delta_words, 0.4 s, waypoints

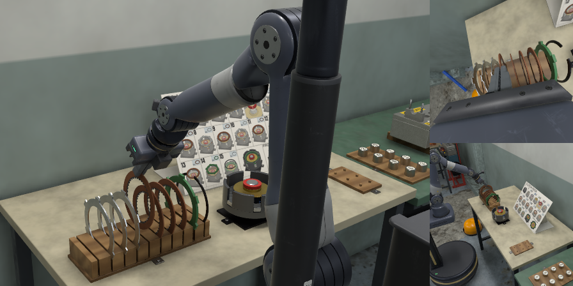R -146 535 1133, -41 79 46, 79 6 61, 2. Base. Camera 749, 2 38 93, 100 -5 0

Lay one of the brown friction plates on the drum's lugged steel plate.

R right 92 up 103 away 14 tipnear 14 cw 8 tipleft 21 close 2 B500500500
